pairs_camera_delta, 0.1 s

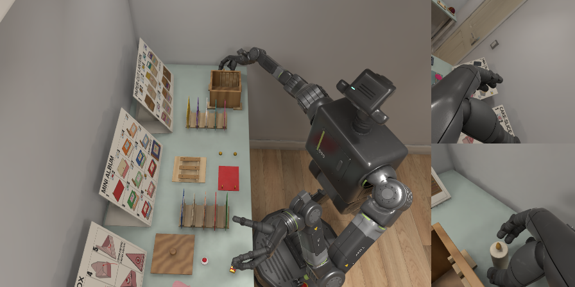R 47 -392 1978, -56 71 44, -47 -70 53, 46, tips 15 16 124, 24 77 125, 6 77 125, -10 40 66, -21 39 59. L 55 251 940, -100 -4 1, 3 -76 65, 96, tips 15 12 123, 21 -106 124, 4 -106 125, -13 -107 122, -28 -104 102. Base. Camera 1393, 1 -61 -79

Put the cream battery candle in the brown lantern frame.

R: position x=+0 y=+0 z=+0 grip=-8 thumb thumb_x=+0 thumb_y=+5 thumb_z=+0 index index_x=+0 index_y=-5 index_z=+0 middle middle_x=+0 middle_y=-5 middle_z=+0 ring ring_x=+0 ring_y=+0 ring_z=+0 little little_x=+1 little_y=+0 little_z=+1 | L: position x=+0 y=+0 z=+0 thumb thumb_x=+0 thumb_y=+0 thumb_z=+0 index index_x=+0 index_y=+0 index_z=+0 middle middle_x=+0 middle_y=+0 middle_z=+0 | base forward=+0 left=+0 turn_left=+0.0
